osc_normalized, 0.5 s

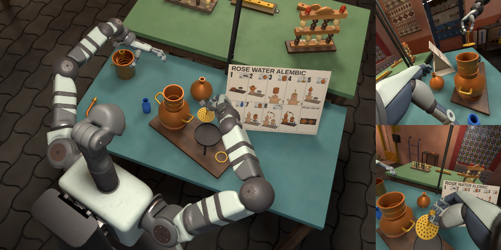R 515 -70 296, -3 59 -80, 100 4 -1, 8, tips 13 28 105, 21 49 106, 5 48 105, -9 36 47. L 573 264 236, -34 -46 -82, -67 73 -13, 81, tips 13 31 89, 18 -110 90, 3 -110 91, -11 -111 88. Base. Camera -186 -435 1427, 44 29 -85, 57 -82 1

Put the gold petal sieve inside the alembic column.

[0.015, 0.681, 0.174, -0.001, 0.002, 0.020, 1.00, 0.000, 0.000, 0.000, 0.000, 0.000, 0.000, 0.000, 0.000, 0.000, 0.000, 0.000, 0.000, 0.000, 0.005, -0.001, 0.000, 0.000, 0.000, -0.99, 0.000, 0.000, 0.000, 0.000, 0.000, 0.000, 0.000, 0.000, 0.000, 0.000, 0.000, 0.000, 0.000, 0.000, 0.000]
